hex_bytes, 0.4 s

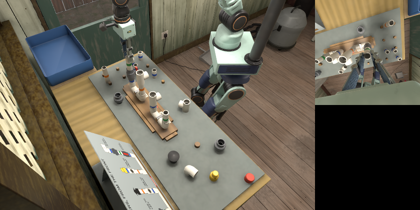R -145 667 805, 0 100 -1, -56 1 83, 25. Base. Camera 926, -1 79 61, 100 1 0

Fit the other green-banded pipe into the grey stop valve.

7EF8028C0800800800FFF800800800
